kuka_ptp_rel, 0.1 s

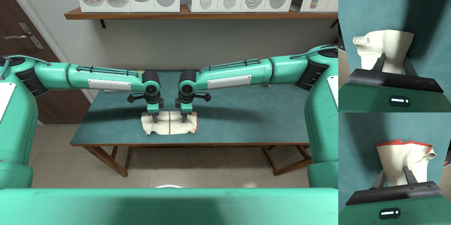R joints 99 28 -109 110 93 -74 -11, 514 -74 797, 0 0 -100, -100 -2 0, 52. L joints 95 29 -104 110 90 -77 -7, 512 68 797, 0 -1 -100, 100 3 0, 51. Torso joints 498. Base. Head 0 50. Camera 132 0 1285, 64 0 -77, 0 -100 0

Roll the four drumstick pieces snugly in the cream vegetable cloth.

R: PTP_REL {A1 0.00, A2 0.07, A3 0.03, A4 -0.05, A5 0.10, A6 -0.05, A7 -0.14}
R: GRIP(49.4)
L: PTP_REL {A1 0.01, A2 -0.01, A3 0.01, A4 -0.05, A5 0.02, A6 -0.02, A7 -0.04}
L: GRIP(50.9)
